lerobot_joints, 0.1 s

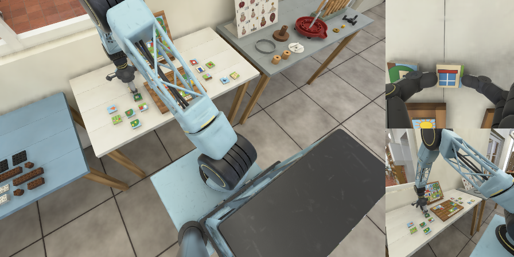R joints -14 47 -9 95 11 37 2, 777 100 12, 4 1 -100, 100 -4 4, 39, tips 0 -33 158, 30 123 158, 0 30 160, -30 125 157. Torso joints 472. Camera -7 168 803, 38 -25 -89, -55 -84 0
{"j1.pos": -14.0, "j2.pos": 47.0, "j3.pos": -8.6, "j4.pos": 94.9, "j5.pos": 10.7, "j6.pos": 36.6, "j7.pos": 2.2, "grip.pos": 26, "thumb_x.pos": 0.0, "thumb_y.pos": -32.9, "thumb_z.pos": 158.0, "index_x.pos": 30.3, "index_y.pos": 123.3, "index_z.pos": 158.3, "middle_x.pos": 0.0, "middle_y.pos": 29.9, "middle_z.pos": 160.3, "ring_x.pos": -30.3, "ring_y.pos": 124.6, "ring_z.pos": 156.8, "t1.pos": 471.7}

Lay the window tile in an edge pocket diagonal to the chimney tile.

{"j1.pos": -14.0, "j2.pos": 47.1, "j3.pos": -8.6, "j4.pos": 94.9, "j5.pos": 10.7, "j6.pos": 36.4, "j7.pos": 2.2, "grip.pos": 16, "thumb_x.pos": 0.0, "thumb_y.pos": -30.1, "thumb_z.pos": 157.2, "index_x.pos": 30.3, "index_y.pos": 118.3, "index_z.pos": 162.3, "middle_x.pos": 0.0, "middle_y.pos": 25.8, "middle_z.pos": 158.1, "ring_x.pos": -30.3, "ring_y.pos": 118.0, "ring_z.pos": 162.3, "t1.pos": 471.7}
